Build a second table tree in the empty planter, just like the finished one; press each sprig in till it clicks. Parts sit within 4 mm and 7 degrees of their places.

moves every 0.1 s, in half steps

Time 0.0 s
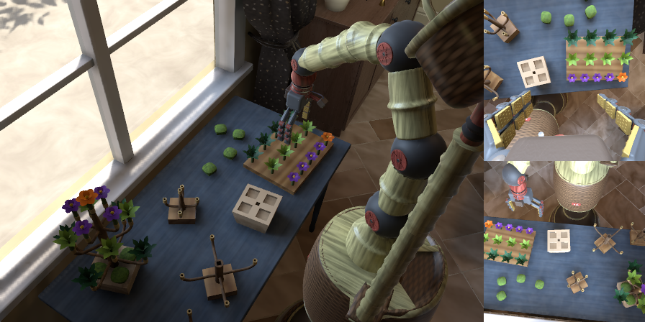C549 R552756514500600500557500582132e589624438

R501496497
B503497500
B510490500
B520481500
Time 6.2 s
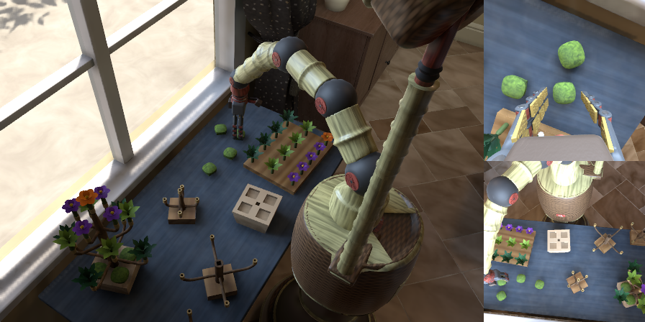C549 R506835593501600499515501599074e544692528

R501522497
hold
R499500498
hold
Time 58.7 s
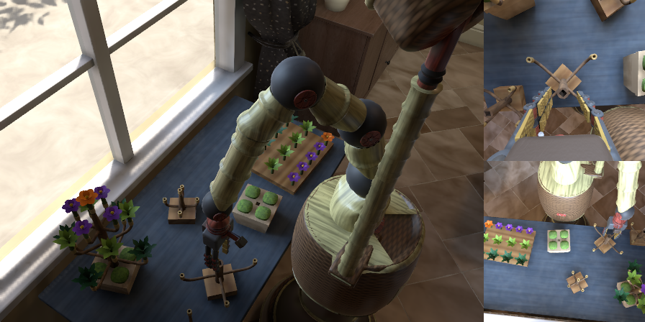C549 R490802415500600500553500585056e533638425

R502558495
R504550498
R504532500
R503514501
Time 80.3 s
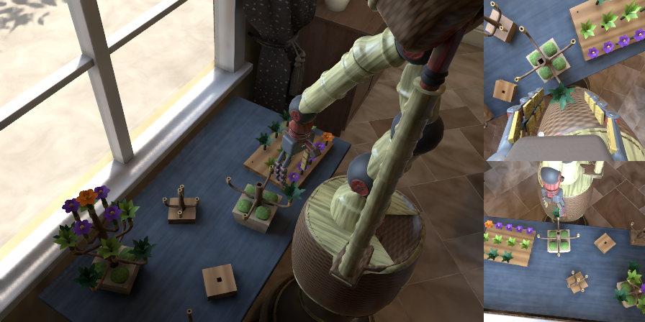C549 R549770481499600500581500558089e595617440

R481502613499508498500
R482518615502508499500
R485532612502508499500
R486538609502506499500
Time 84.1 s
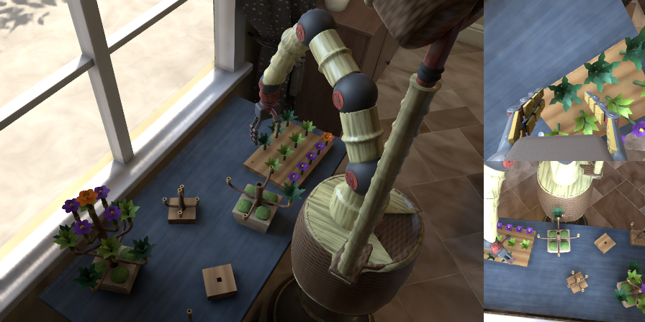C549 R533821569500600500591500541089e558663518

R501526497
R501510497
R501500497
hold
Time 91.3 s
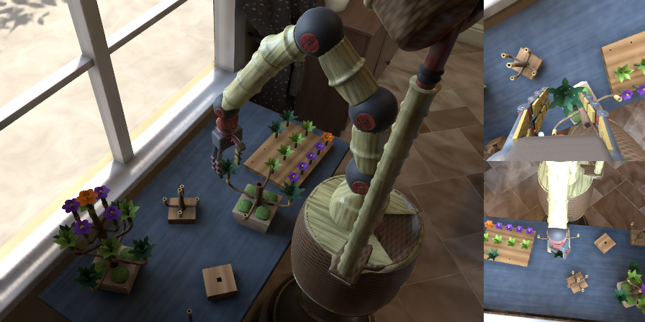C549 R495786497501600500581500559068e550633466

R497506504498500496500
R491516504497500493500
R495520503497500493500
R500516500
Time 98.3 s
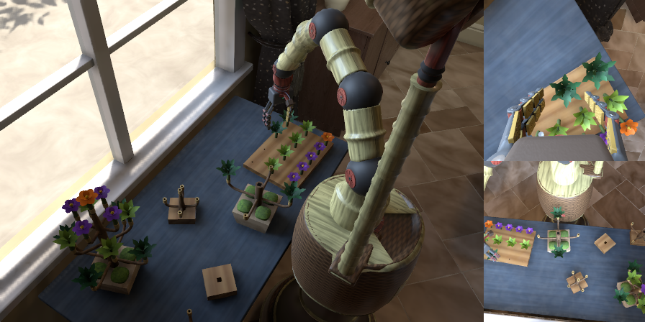C549 R547817588500600500591500541089e568667524

R501544497
R501526497
R501510497
hold
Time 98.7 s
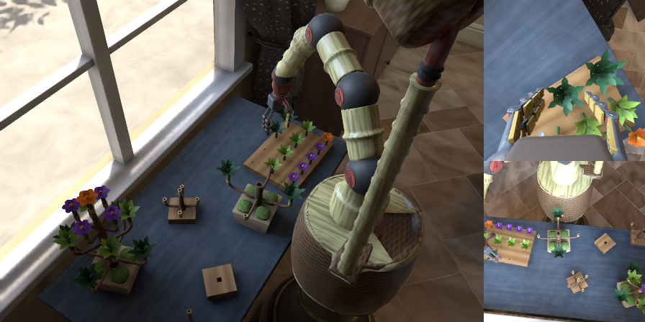C549 R547824588500600500591500541089e567671527

hold
R501496497500500500463
hold
hold
hold
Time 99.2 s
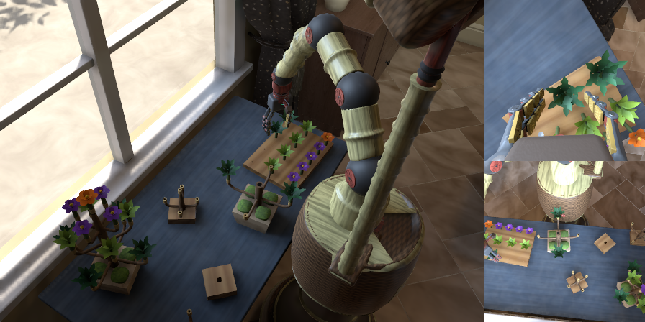C549 R547824588500600500591500541084e567671527

hold
hold
hold
R499496498
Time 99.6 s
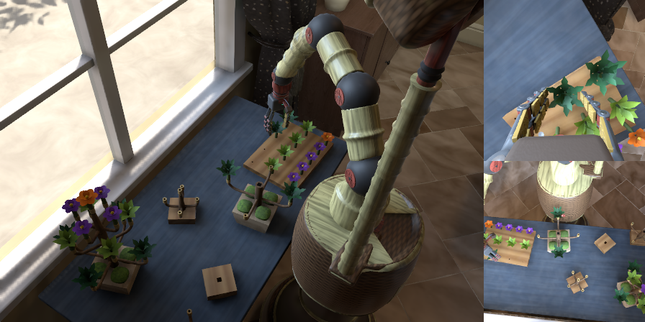C549 R547824588500600500591500541069e567671527

hold
hold
hold
hold
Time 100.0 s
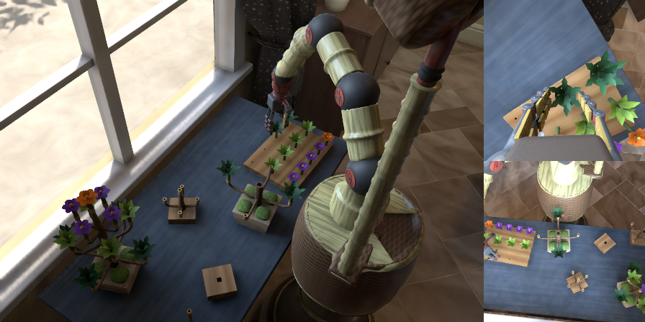C549 R547824588500600500591500541058e567671527

hold
hold
hold
hold
R501490497
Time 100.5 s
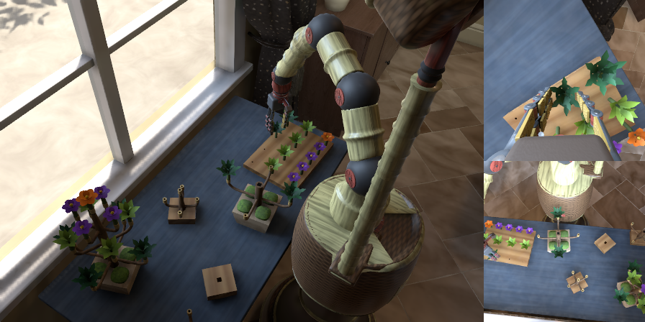C549 R547824588500600500591500541055e567671527

R501480497
R501460497
R499444494
R494422478
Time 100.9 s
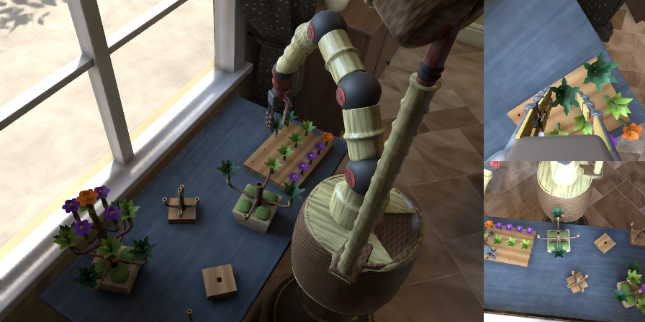C549 R547817588500600500591500541055e568667524

R487408460500498500500
R478408435500496500500
R472420414500494500500
R466434403497494499500
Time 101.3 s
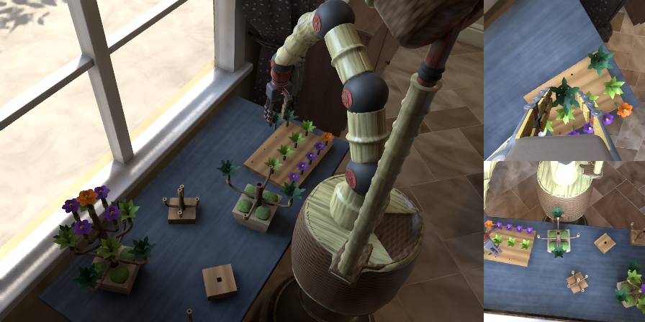C549 R543800576500600502590499543055e568651511

R465442399497494499500
R464450398497494499500
R464454393498494501500
R466456392498494501500
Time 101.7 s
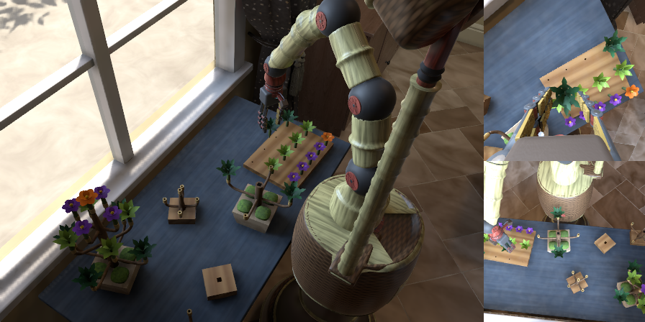C549 R535790556500600501589499546055e567640495

R465458390498494501500
R465458390498494501500
R465460390497494499500
R468460391497494499500
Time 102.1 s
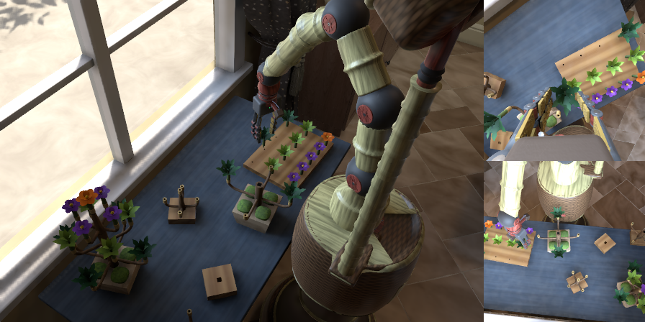C549 R528782534500600502587499550055e567631479

R468462391
R467464390498496501500
R467466390496494502500
R468470389496492502500
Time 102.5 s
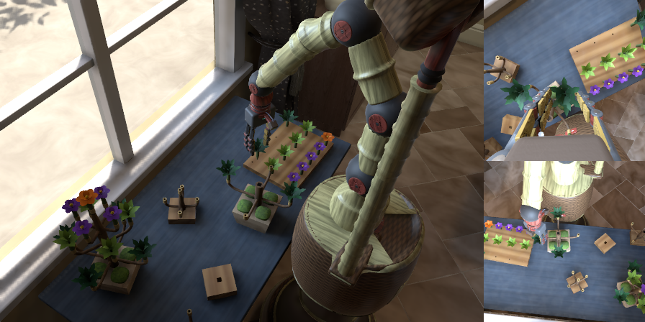C549 R521775511500600502585499553055e570626464

R468474389498494501500
R468482387498494501500
R469488386496494502500
R475504388496494500500
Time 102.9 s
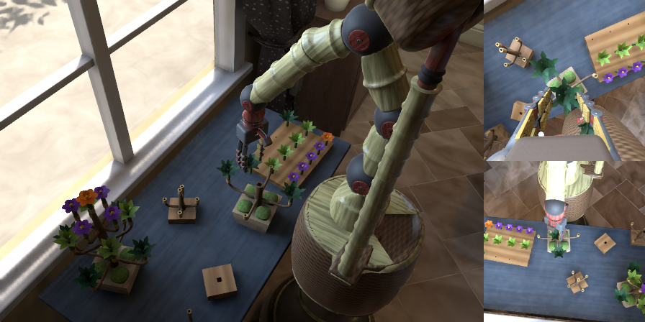C549 R514771488500600502582499557055e573623453

R482516393
R491522407498496501500
R497520424
R501514446
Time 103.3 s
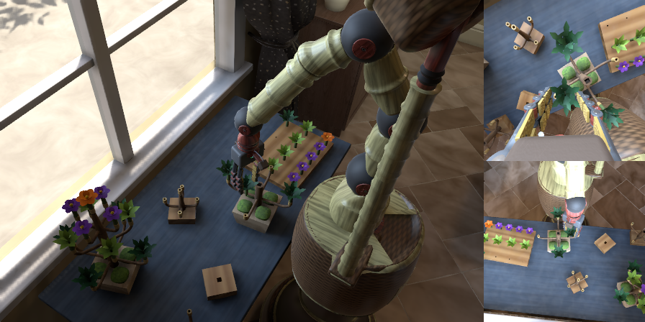C549 R511775469500600502581498559055e572623447

R501508464
hold
R502500495
hold
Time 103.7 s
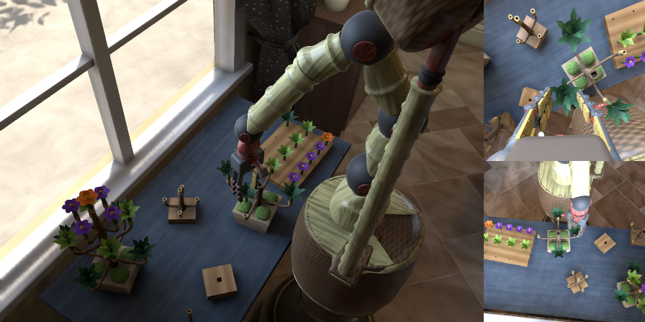C549 R511777464500600501581500559055e571623446

hold
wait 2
R505498502
hold
hold
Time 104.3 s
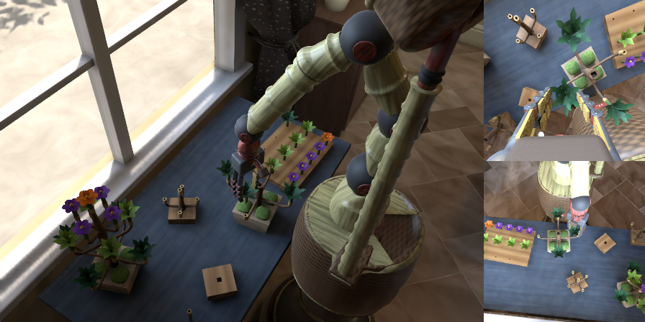C549 R511777464500600501581500559055e571623446

hold
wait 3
R501498488
R500502473498500501500
R500510462
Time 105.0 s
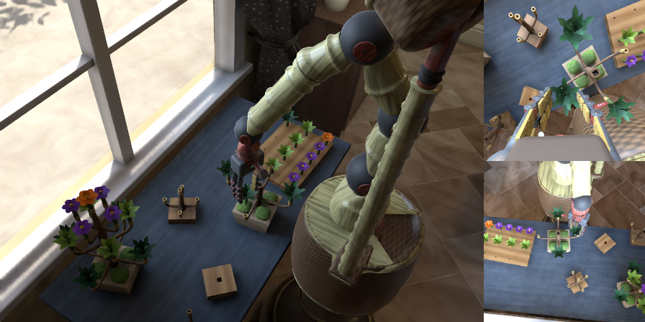C549 R511777462500600501581500559055e571623446

R499516461497500499500
R500520473
R501518488
R504518498
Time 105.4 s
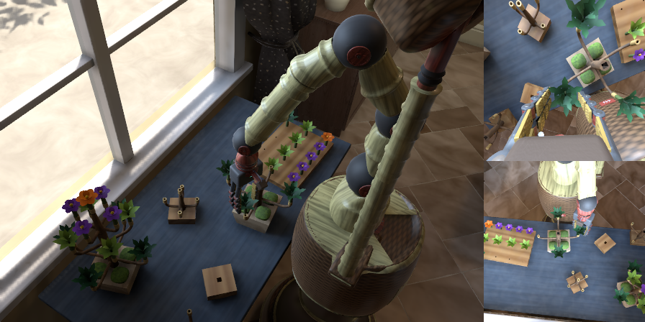C549 R510781456501600500581499559061e566625445

R503516501
R504516500
R503512501
R503506501
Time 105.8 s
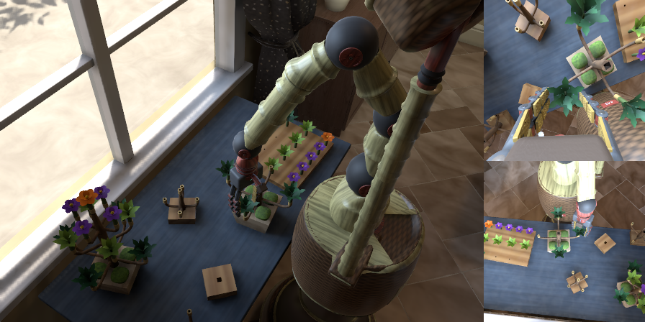C549 R510785456501600500581500559067e563627446

hold
hold
hold
R499508494504500500500
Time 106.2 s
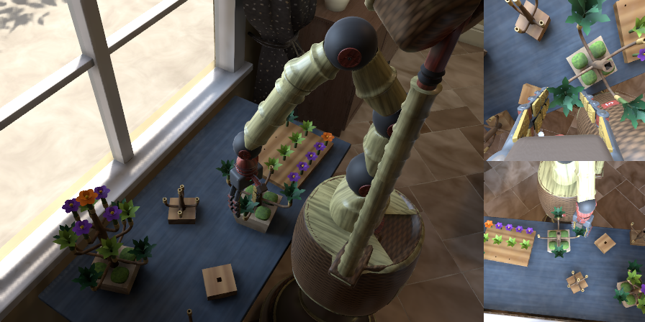C549 R510786456500600500581500559069e563627446

R497518490510500497500
R500522491
R503516496
R509518500
